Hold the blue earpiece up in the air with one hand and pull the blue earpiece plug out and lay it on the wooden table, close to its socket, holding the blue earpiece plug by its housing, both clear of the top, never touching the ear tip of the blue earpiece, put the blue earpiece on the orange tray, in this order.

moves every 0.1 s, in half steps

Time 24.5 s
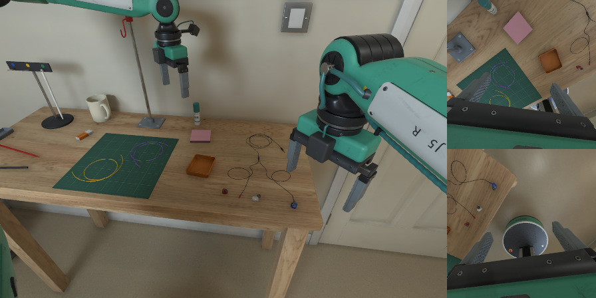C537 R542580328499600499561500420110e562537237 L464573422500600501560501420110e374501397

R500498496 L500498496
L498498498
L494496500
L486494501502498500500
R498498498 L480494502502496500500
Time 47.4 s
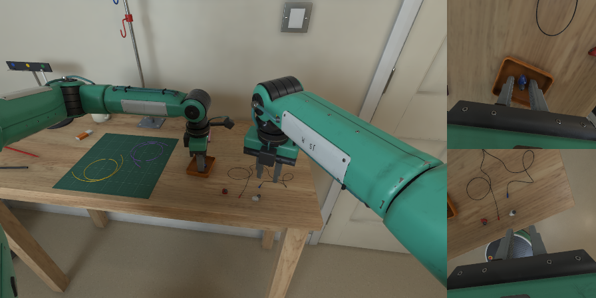C537 R526602356504599511592501461028e552543261 L482629397500600501499501400028e389573408

hold
L500496496
L498490496
L498480498
L498466498
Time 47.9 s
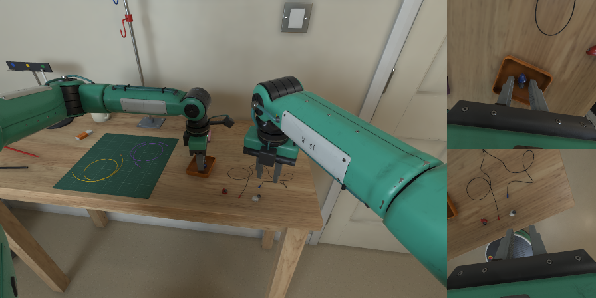C537 R526602356504599511592501461028e552543261 L482627397501600501499501400028e389572408

L500454496
L500438496
L498422498
L498420498e507468507
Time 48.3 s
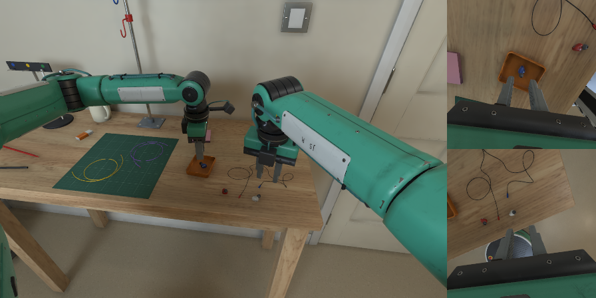C537 R526602356504599511592501461028e552543261 L482616397501600501499501400028e390568409

L498428498
L498444498
L500460498
R500498498 L500480496
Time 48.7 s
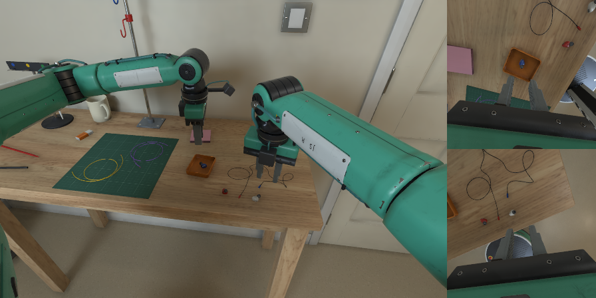C537 R526602356504599511592501461028e552544261 L482602397501600501500501400028e391563410

hold
hold
L498498498
hold
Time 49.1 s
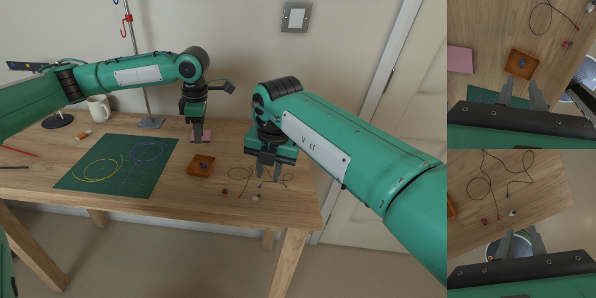C537 R526602356504599511592501461028e552544261 L482601397501600501500501400028e391563410

hold
hold
hold
hold
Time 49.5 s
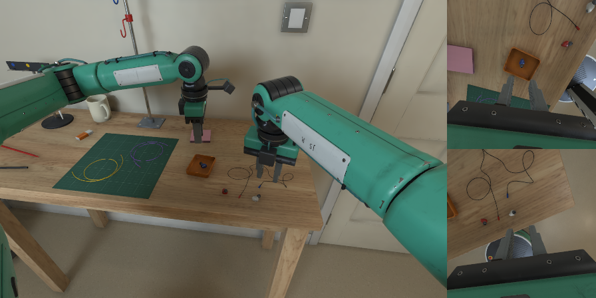C537 R526602356504599511592501461028e552544261 L481601397501600501500501400028e391563410

done
